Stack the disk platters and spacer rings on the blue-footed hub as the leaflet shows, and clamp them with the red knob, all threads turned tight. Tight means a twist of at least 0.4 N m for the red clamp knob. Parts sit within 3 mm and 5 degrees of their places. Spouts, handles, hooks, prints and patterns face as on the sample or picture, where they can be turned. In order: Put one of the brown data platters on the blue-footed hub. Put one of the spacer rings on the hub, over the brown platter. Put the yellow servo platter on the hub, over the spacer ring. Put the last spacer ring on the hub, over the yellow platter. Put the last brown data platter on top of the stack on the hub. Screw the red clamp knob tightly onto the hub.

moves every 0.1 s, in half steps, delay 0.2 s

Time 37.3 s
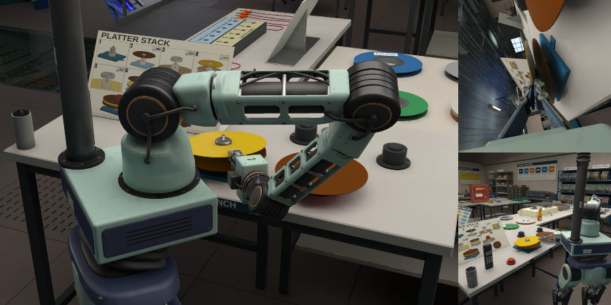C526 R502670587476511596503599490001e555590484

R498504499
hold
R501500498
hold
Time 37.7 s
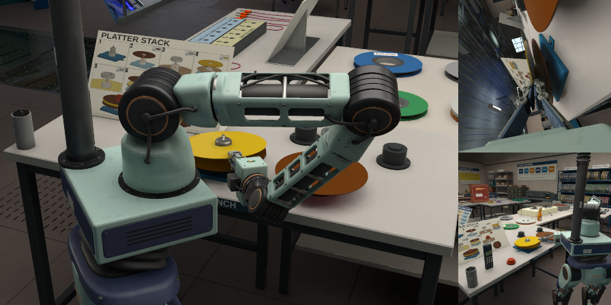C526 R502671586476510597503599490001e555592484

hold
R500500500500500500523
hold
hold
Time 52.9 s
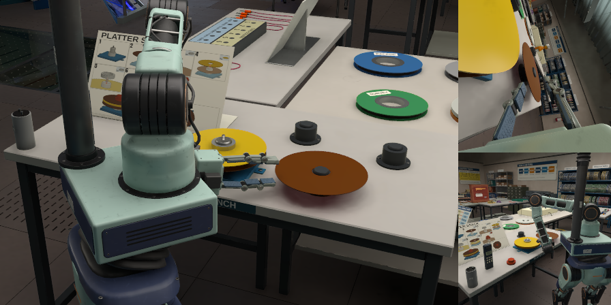C526 R524676575596512524511401503047e465584585

R512500501
hold
hold
R500500500500500500460
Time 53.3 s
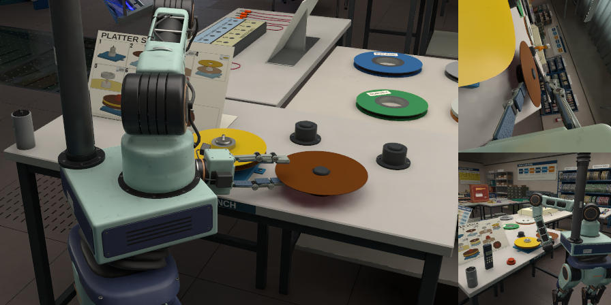C526 R528675576596512524511401503047e467583585

R500500500500500500460
R500500500500500500460
R500500500500500500460
hold
hold
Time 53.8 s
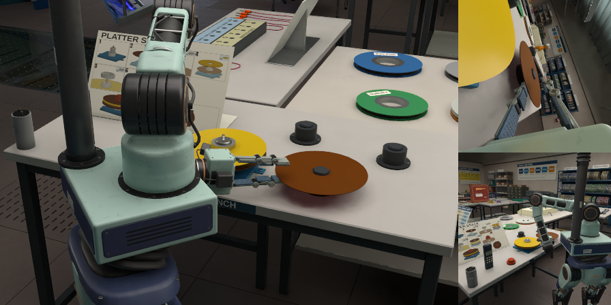C526 R528675576596512524511401503022e467583585

hold
hold
hold
hold
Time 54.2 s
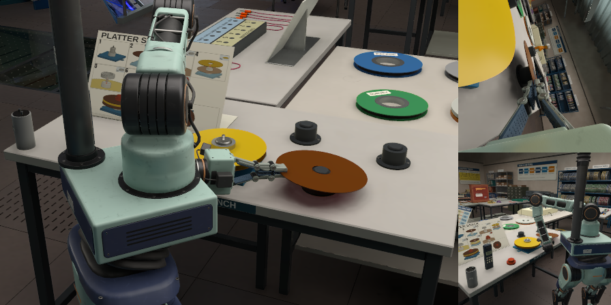C526 R528676576596512524511401503001e467583585

R500488500
R499476502
R487460507501496498500e501460493
R472450516501492498500e489454489
R448448528502490497500
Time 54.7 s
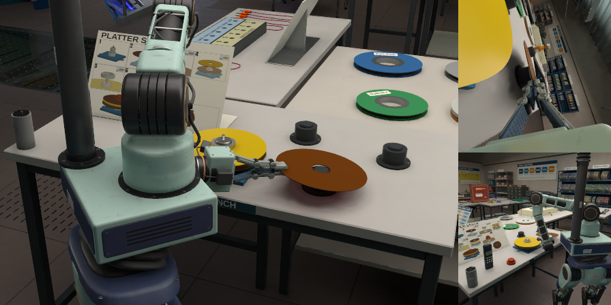C526 R528672576596513524512401503001e467577583

R426456536501490496500
R412466540501492496500
R408474539501494496500
R403480539501494498500
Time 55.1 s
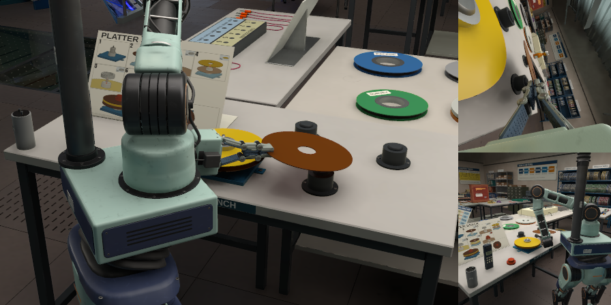C526 R515662583594512531511401504001e459568580

R405482537e429482480
R405486537501494498500e425488479
R402490537501492498500
R406496533500488497500e432504480
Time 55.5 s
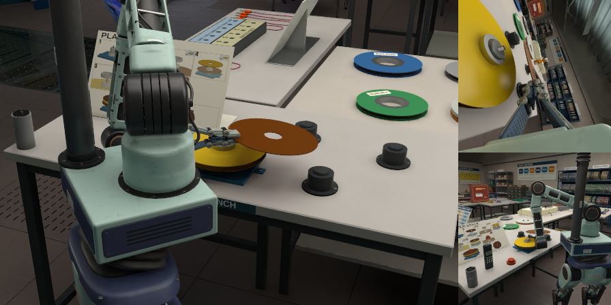C526 R495658591593512534511401504001e445564576

R414504529501482496500e423508475
R430514521502480497500e440516483
R452520513501484498500e462524493
R477520507
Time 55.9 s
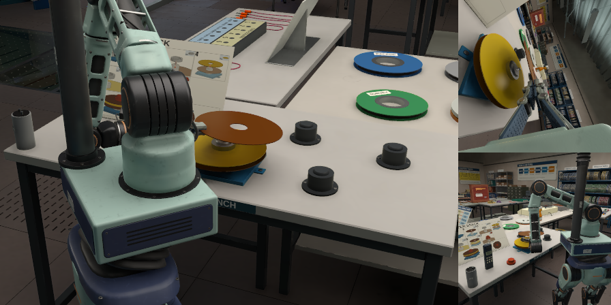C526 R475658598589511543509401505001e431566572

R493518502
R502510501
R500504500
R500502500
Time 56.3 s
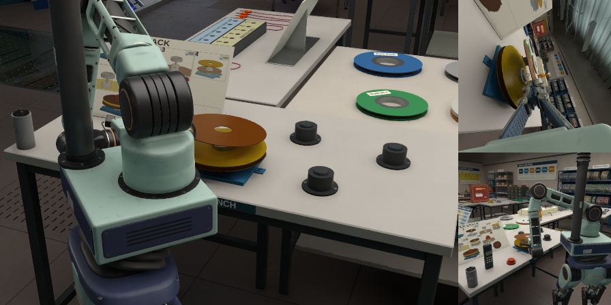C526 R470662599587511548509401505001e429569572

hold
hold
hold
R500506500
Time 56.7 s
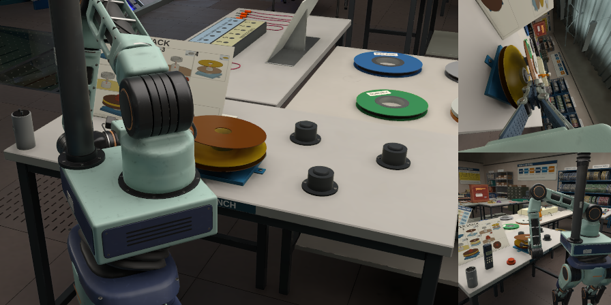C526 R470663599587511548509401505001e429570573

R500516500
R500522500501498498500
R500522500
R500520500501500498500
R499516502
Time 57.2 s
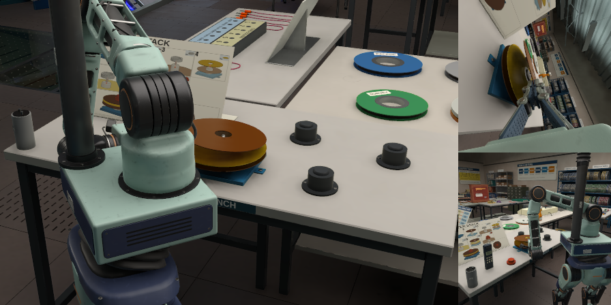C526 R470666599587510548509401505001e428574573

R500510500
hold
hold
R500498500
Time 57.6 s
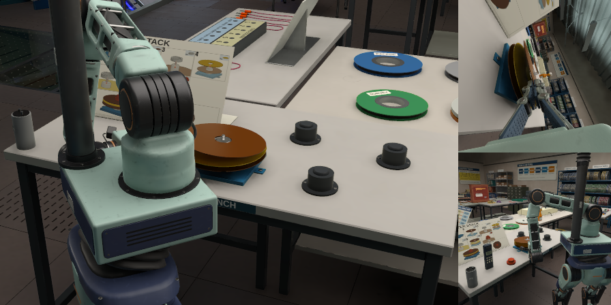C526 R470669599587510548509401505001e427576574

hold
hold
R500500500500500500523
hold
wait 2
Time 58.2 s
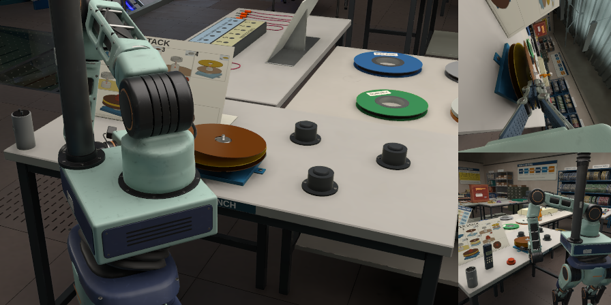C526 R470669600587511548509401505007e427576574

hold
hold
hold
hold
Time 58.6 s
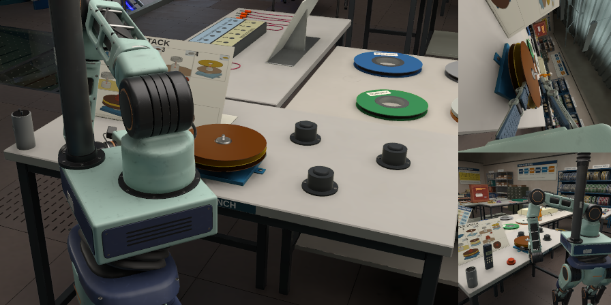C526 R470669599587510548509401505029e427576574

R491500495
R479500488
R466500481e470498484
R459500478e453496473
R448498485498496509500e465478473
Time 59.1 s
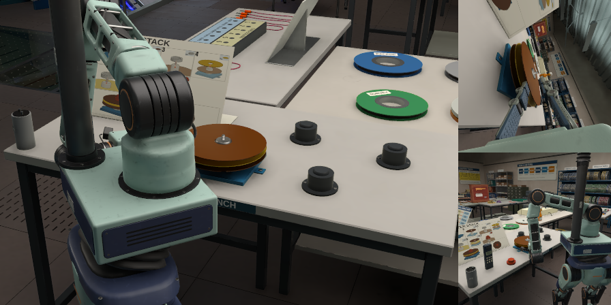C526 R466669597587510548509401505029e424576572

R441498494495492522500
R439498506494490531500
R442496513492488532500
R442494518490488533500
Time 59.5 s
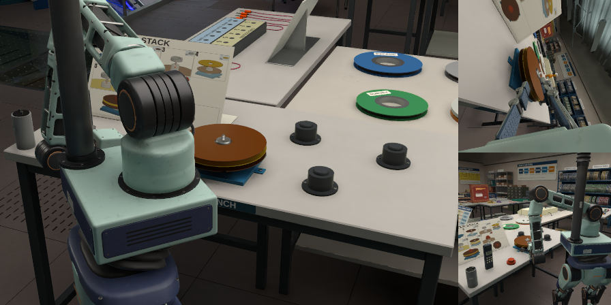C526 R454669596582523552522403508029e421568567

R440490524490490533540
R437486532487490533540
R438484537487490533540
R445484538485492532532
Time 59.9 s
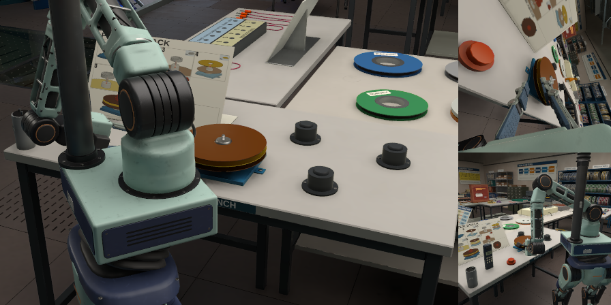C526 R441667601569546555544412518041e428554564

R454488533482492532500
R466496527482492532500
R475500521482492532500
R482504516479492530500
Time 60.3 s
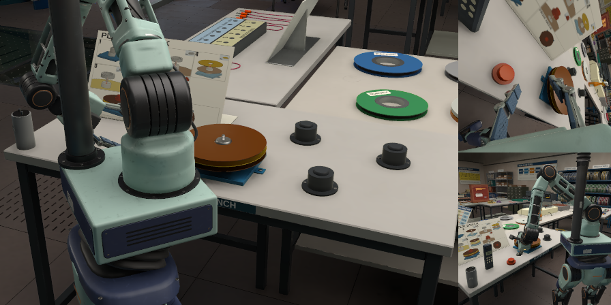C526 R431664608552567552562428531073e440543562

R486504514478492528500
R490506513478494528500
R491508511475496529500
R493510509473496527500
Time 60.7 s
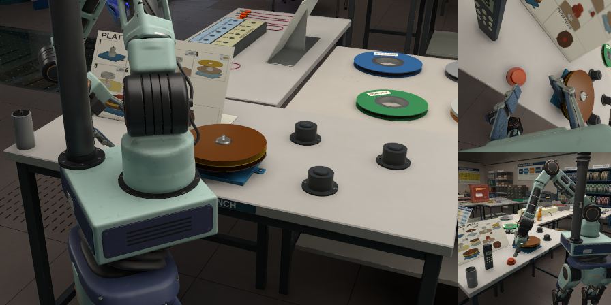C526 R427665612534584543573448544073e453537560

R494510511473496525500
R495510509471496523500
R495510509470496522500
R495510509470496519500
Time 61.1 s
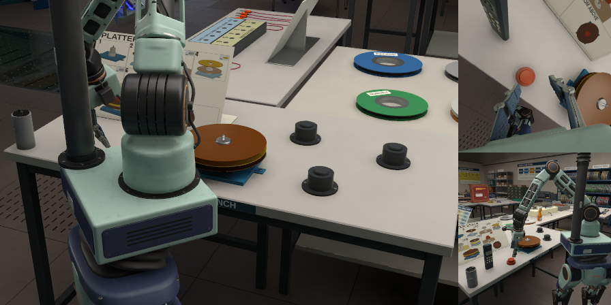C526 R426667614516596525579473554073e467538563

R494512508471496518500
R495514506474496513500
R498516503481496508500
R497518500491498505500
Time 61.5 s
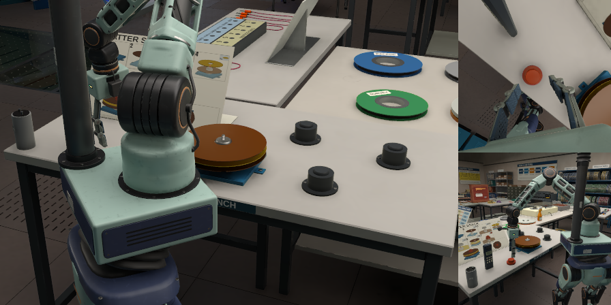C526 R425669616503600505580495560073e479548569

R500516500
R502512501
hold
hold
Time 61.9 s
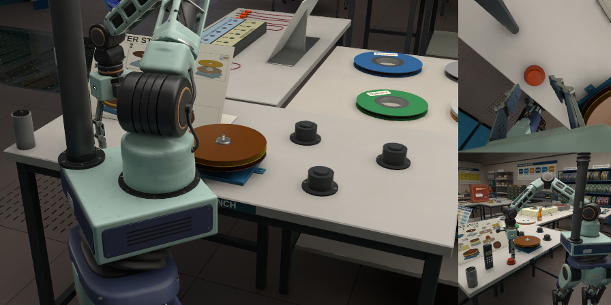C526 R425672616500600501579499561073e481551571

R500500500
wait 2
R499508504
R495516509497500500500
R497526508
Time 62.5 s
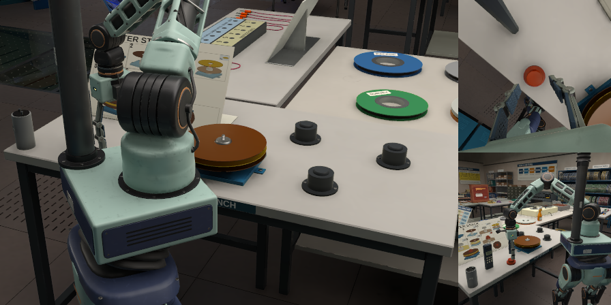C526 R425673616500600501579499561073e480552572

R500530503
R500528500
R500520500
R500510500
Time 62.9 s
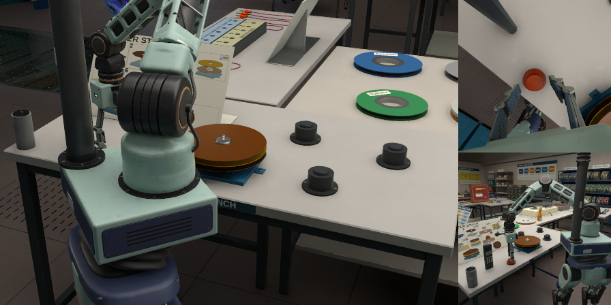C526 R424679617500600499579500561073e479556574

hold
hold
R500500500500500500460
R500500500500500500460
R500500500500500500460
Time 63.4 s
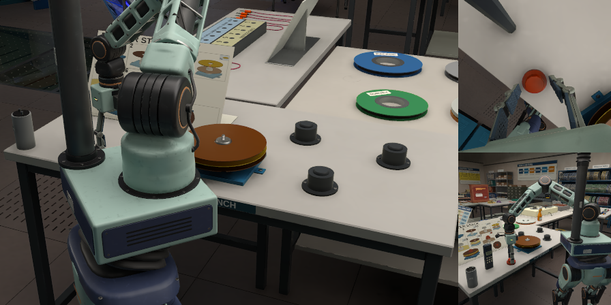C526 R424680617500600499579500561073e479557575

R500500500500500500462
hold
hold
hold
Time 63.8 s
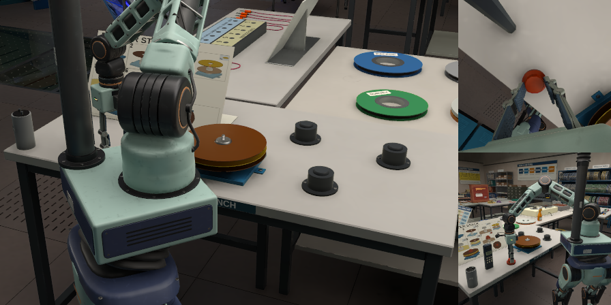C526 R424680617500600499579500561045e479557575

hold
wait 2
R500488500
R500474497
R505460481500502500500
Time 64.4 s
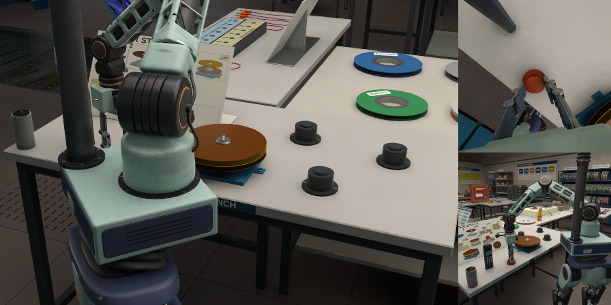C526 R424680617500600499579500561044e479557574

R509450459500504500500
R517438437500506500500
R522432423500508500500
R526432419498510499500
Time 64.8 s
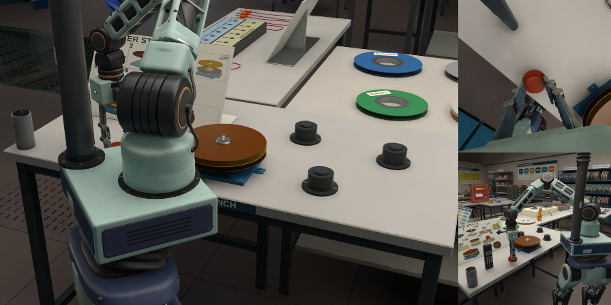C526 R425671611500600500581500559044e482546567

R529434418498510499500
R539432424498512499500
R553432432497516500500
R568434446496518499500
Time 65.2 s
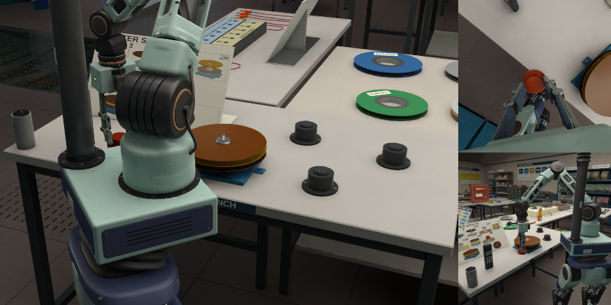C526 R431656594500600501585499553044e487529549

R579440461496522499500
R587446480497524500500e538472416
R595454493497524500500e564496435
R601470514497524500500e572512460
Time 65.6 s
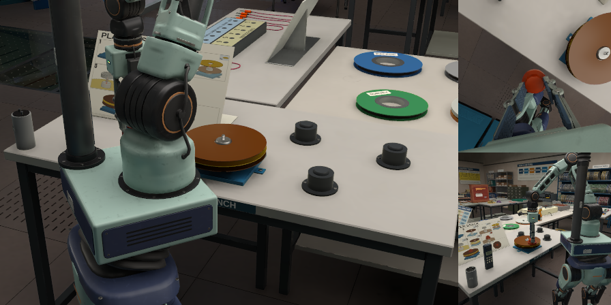C526 R446642584500600500591499541044e493519528

R603486530500524500500e559518477
R595506547500520500500
R587524558500514497500
R576538568500510497500
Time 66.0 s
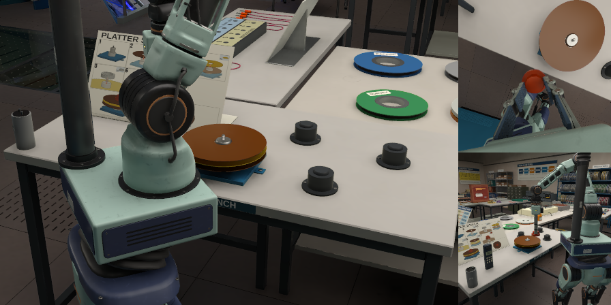C526 R468637587500600500597501524044e507522523

R570546573501508498500
R564550574503506500500
R560550573503504500500
R550546562502504497500
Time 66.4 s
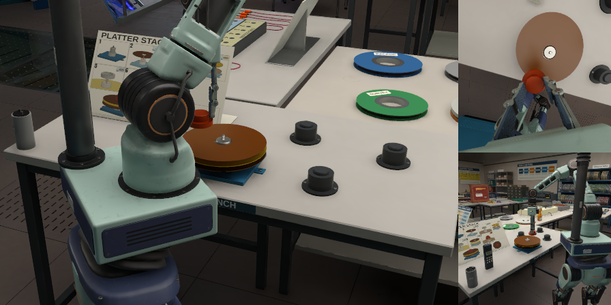C526 R484645601500600499599500517044e515533534

R538538548502504497500
R522526527
R509520512
R500512503
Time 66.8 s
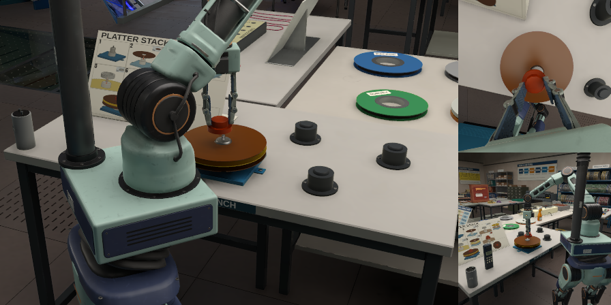C526 R494654613500600499599500514044e519542542

R500506500
hold
hold
hold
